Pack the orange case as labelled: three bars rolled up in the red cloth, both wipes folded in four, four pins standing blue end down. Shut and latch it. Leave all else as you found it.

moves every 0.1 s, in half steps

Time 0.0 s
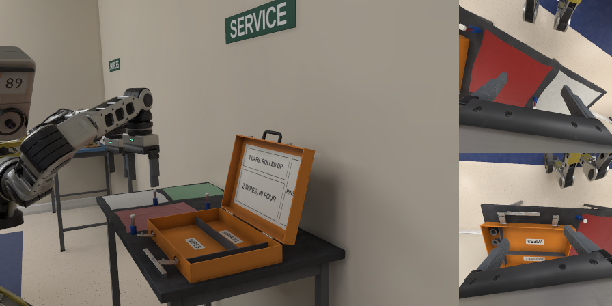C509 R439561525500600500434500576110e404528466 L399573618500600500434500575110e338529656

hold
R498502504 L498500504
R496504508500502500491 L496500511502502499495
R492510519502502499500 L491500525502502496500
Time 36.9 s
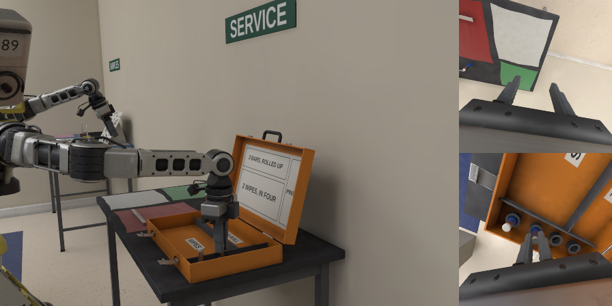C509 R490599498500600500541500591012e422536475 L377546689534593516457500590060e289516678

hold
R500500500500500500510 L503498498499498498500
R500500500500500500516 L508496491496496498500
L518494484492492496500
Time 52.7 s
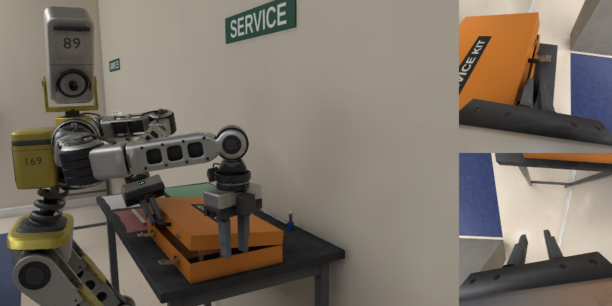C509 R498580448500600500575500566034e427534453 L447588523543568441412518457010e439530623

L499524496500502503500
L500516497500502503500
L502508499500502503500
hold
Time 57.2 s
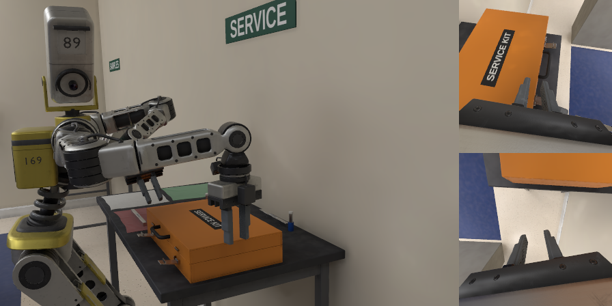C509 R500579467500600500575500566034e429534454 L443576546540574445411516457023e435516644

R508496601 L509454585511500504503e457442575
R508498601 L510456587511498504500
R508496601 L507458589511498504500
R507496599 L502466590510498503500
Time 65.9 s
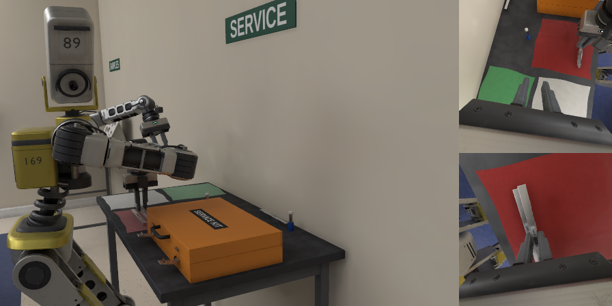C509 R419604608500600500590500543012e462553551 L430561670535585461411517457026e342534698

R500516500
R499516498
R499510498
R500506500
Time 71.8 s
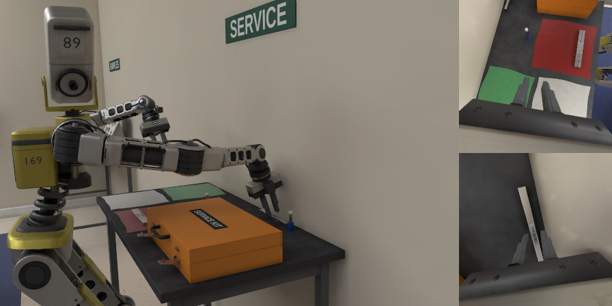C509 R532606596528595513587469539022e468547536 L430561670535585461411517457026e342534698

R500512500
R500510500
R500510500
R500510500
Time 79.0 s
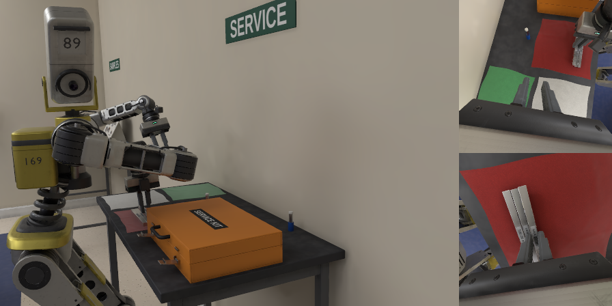C509 R422606610507600503590492543012e462554550 L430561670535585461411517457026e342534698

R497510500
R498506501
R500504500
hold
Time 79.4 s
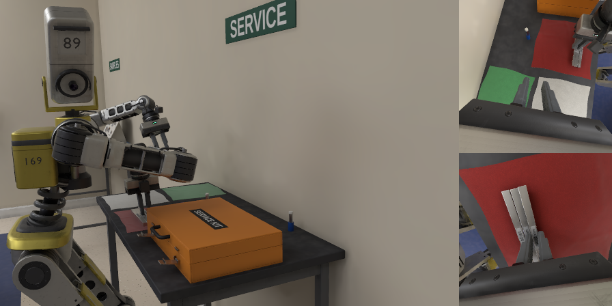C509 R422607610507600503590492543012e461555550 L430561670535585461411517457026e342534698

hold
hold
hold
R500500500500500500510
R500500500500500500505
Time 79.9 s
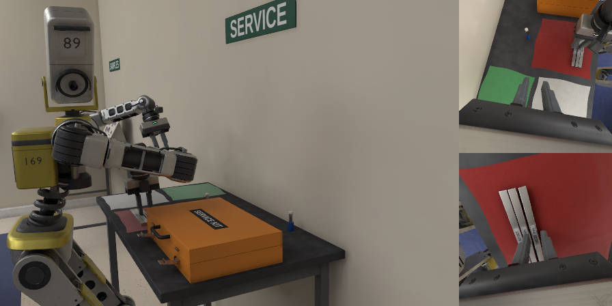C509 R422607610507600503590492543022e461555550 L430561670535585461411517457026e342534698

hold
hold
R500500500500500500505
hold
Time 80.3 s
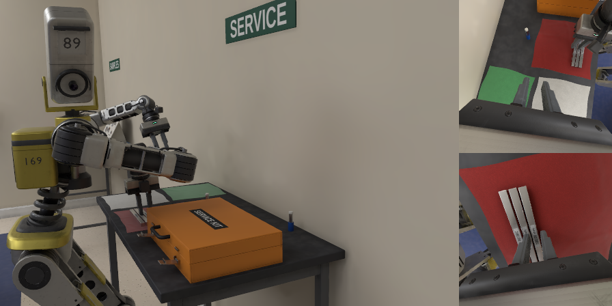C509 R421607609507600503590492543022e461555550 L430561670535585461411517457026e342534698

hold
hold
R500496500
R500488500
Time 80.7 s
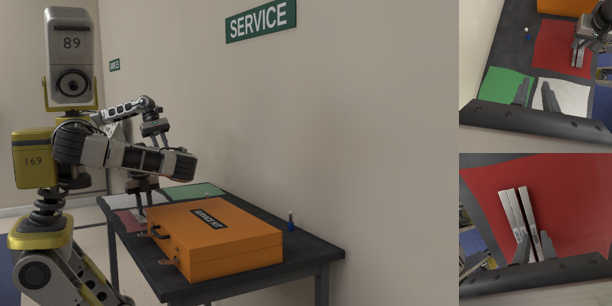C509 R422607609507600503590492543022e461555550 L430561670535585461411517457026e342534698

R504472499500498500500
R512458496500496500500
R527446492497492500500
R546440487494486499500
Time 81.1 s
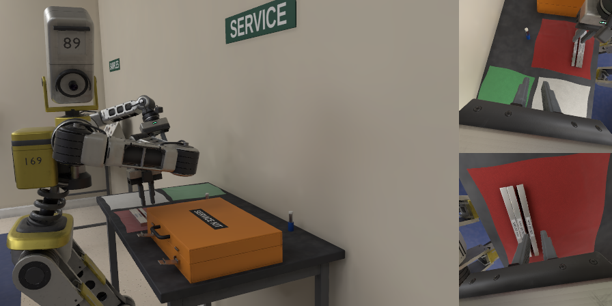C509 R426597608507600502588493547022e463550549 L430561670535585461411517457026e342534698

R565442482493482501500e524440466
R574450477491480502500e523438459
R578454476491478502500
R580456475491476502500
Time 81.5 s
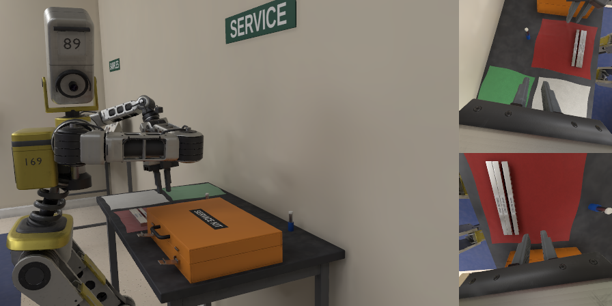C509 R442586604506600498579497561022e468539541 L430561670535585461411517457026e342535698

R580460475492476499500e512460460
R580468472492474496500
R579478471493474495503
R576490468496472495500
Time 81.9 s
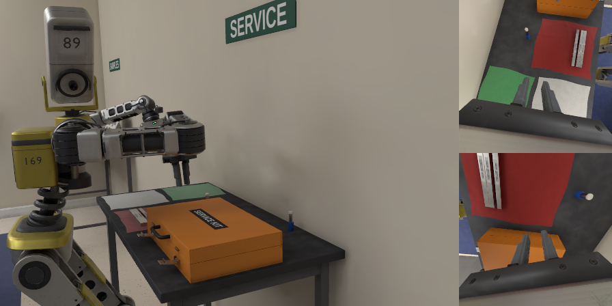C509 R459580598509599494566499575025e470532532 L430561670535585461411517457026e342534698

R575494466497470492500
R574498464497470492500
R574498464497470492503
R575500466497470492500
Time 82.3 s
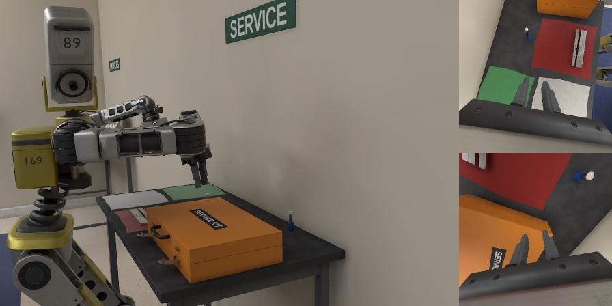C509 R475579590515599495547497588028e471531522 L430561670535585461411517457026e342534698

R577498465497470492500
R578498464497468492500
R575498463498468491504
R575498463497470490500
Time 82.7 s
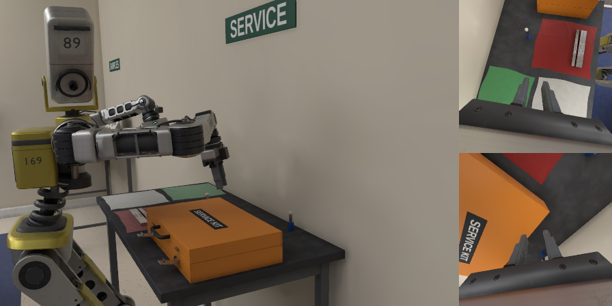C509 R492579582522598497525497597032e470530513 L430561670535585461411517457026e342534698

R574498464495470491500
R575498466497470492500
R575500466497470492503
R575500466498470491500
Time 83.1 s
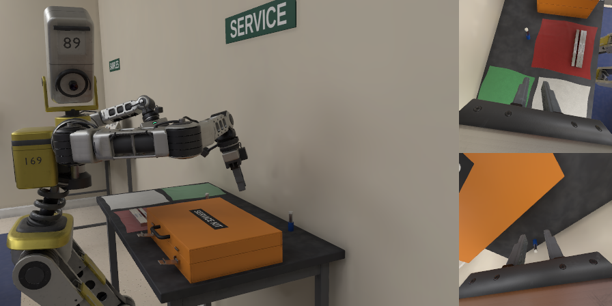C509 R508579575528596500503499600035e469530507 L430561670535585461411517457026e342534698

R578502469499472493500
R580506470498474494500
R586512473498476494500
R589518478501476494500
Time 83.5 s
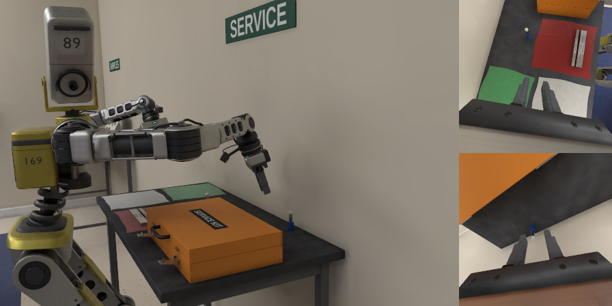C509 R526580568531595505484500599035e469531505 L430561670535585461411517457026e342534698

R585524481501480494500
R571532487499484496500
R553536493500490497500
R534538498502494499500
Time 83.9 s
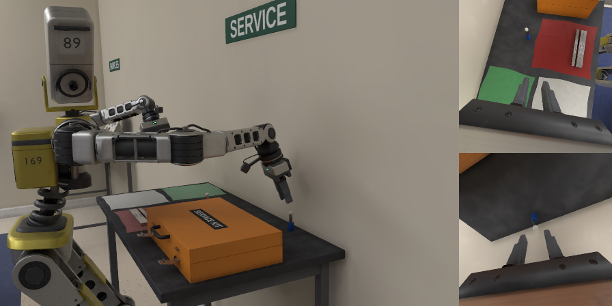C509 R541587566532594509474500596035e470535511 L430561670535585461411517457026e342534698

R520532502
R508522504
R502512503
hold
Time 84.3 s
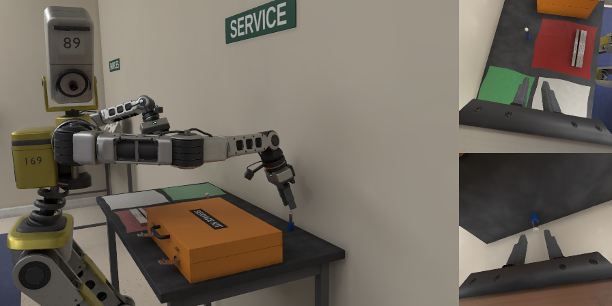C509 R542592566532594509473500596035e470538513 L430561670535585461411517457026e342534698

hold
hold
R500504500
R501508502500500500496
R502518503
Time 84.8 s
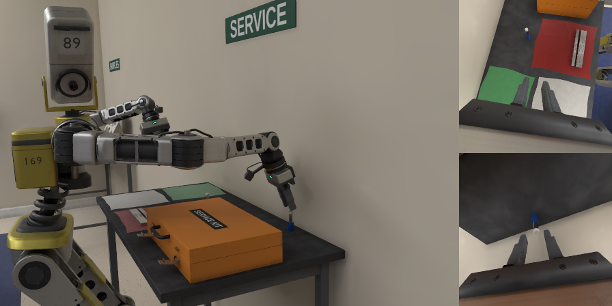C509 R542593566532594509473500596031e470538514 L430561670535585461411517457026e342534698

R505524503500500500495
R505528503
R504526502
R501520502
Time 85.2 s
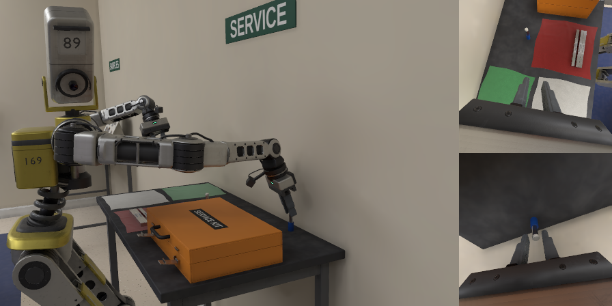C509 R543598567532594509473500596026e470541516 L430561670535585461411517457026e342534698

R503512500
hold
hold
R500500500499500498474
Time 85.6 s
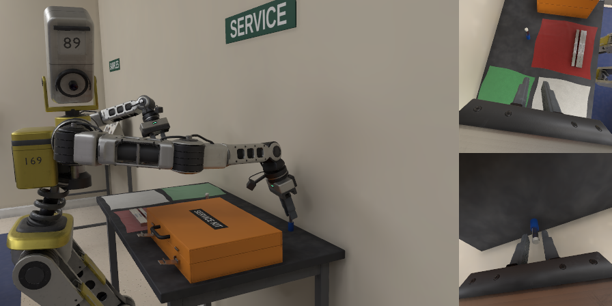C509 R544600567532594509473500596026e470542516 L430561670535585461411517457026e342534698

hold
hold
hold
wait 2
R499492498
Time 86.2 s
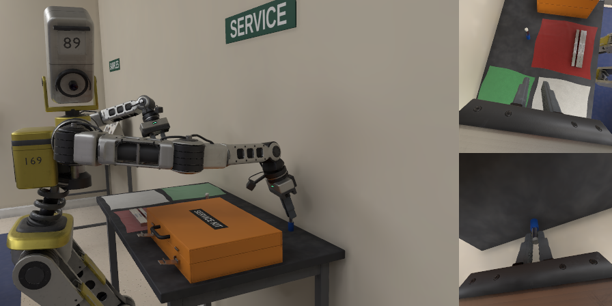C509 R544600567533594509473501596012e470541516 L430561670535585461411517457026e342534698

R498484497
R498472491
R496462482501502502500 L502500499
R495456471501504502500 L503500490
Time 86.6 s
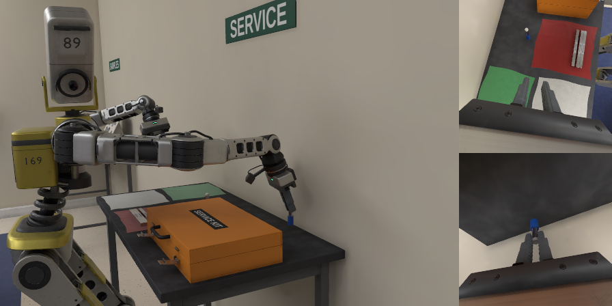C509 R543593564533594509474500597012e470539513 L430561670535585461411517457026e342534698

R496456457500508500500 L503500478
R500460442500510500500 L505500455499500498500
R500466429500514500500 L509502434
R500472419500516500500 L513502416497500500500
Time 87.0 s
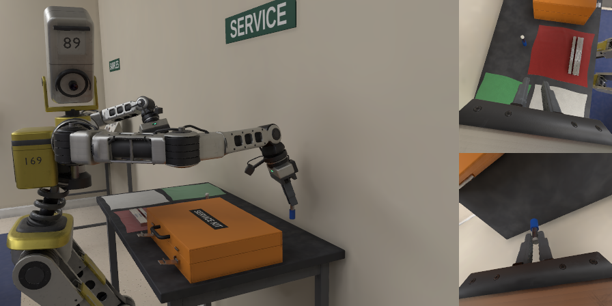C509 R543585551534594506483500598012e469535503 L432561659536585461411517457026e344533699

R500478413500516500500 L515502406496502498500
R502478412500516500500 L514502402496502498500
R501478415500518500500 L513502400496500498500e556472507
R500480413500518500500 L515502399496500498500e563460506
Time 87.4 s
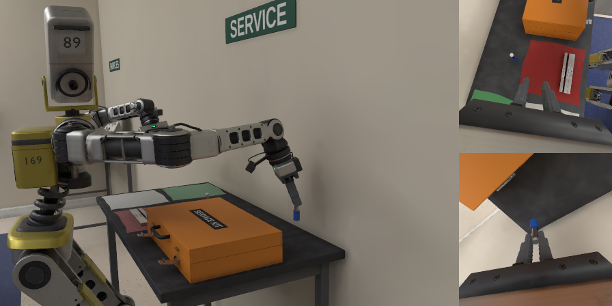C509 R543580532535594502495500600012e465533492 L435562637536583458411517457026e355529701

R499484412500516500500 L515502399495502497500e576458499
R495488413498516501500 L515502399
R491488415500514500500 L516502401496500498500
R487492416500514500500 L516502401496500498500
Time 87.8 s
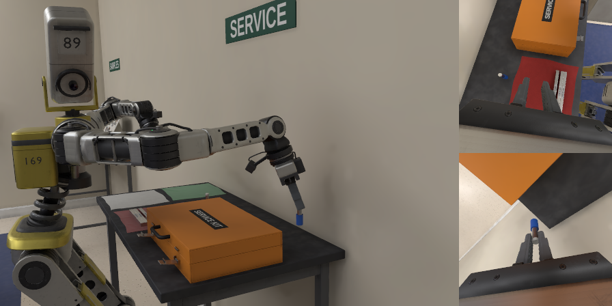C509 R542577513535594498507500600012e460532482 L439562616537582456411517457026e374519700

R483496414500514500500 L515502399496500498500
R482498412500512500500 L515502399495500497500e604456454
R481500411500512500500 L516500401495502497500e601458441
R482500412498512501500 L516500404e598464433
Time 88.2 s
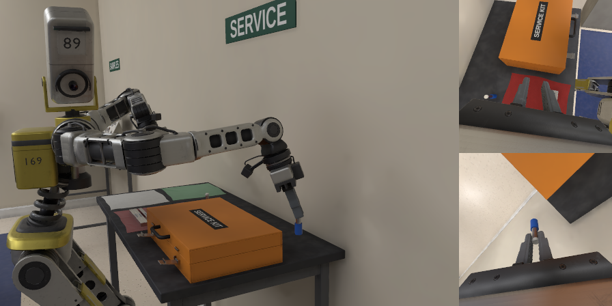C509 R538577494534594495516500599012e453532472 L442563594538580453411517458026e397510690

R481500415498512501500 L516502404496500498500e593472427
R481502418501512502500 L516504404495500497500e585480420
R482500422500512500500 L513506403495500497500e579488417
R486500434500510500500 L508514404493500498500e573502415
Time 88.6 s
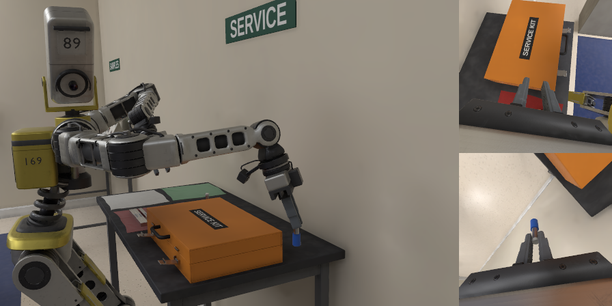C509 R534577476533594492525500597012e446532466 L444564573539578451411517457026e416505672

R489500447500508500500 L504524408493500498497e567514417
R493500465 L498534410493502498500e561528416
R497500480500502500500 L493542411490502497500e555542415
R498500491 L492548412490500497500e551552419
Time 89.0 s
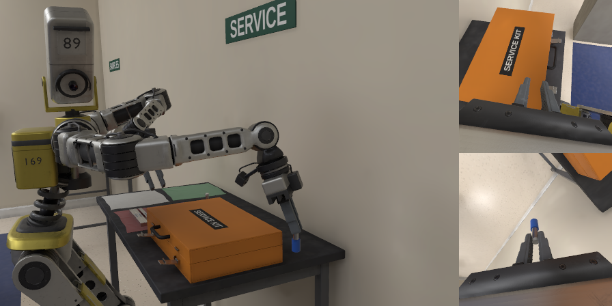C509 R533577470533594491528500596012e444533463 L443572553539574446411516458023e430511654

L491548415490500497500e542558418
L491548415490500497500e534560420
L494546418490502497497e523558423
L499546432493500498500
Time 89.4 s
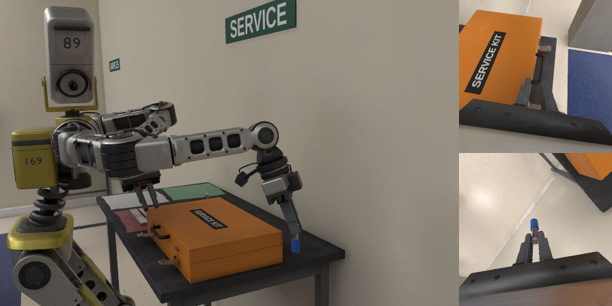C509 R532577470533594491528500596012e444532463 L441582534539570440411514457020e438523636

L505544445496500498500
L510538461
L512530473499500498500
L509520485
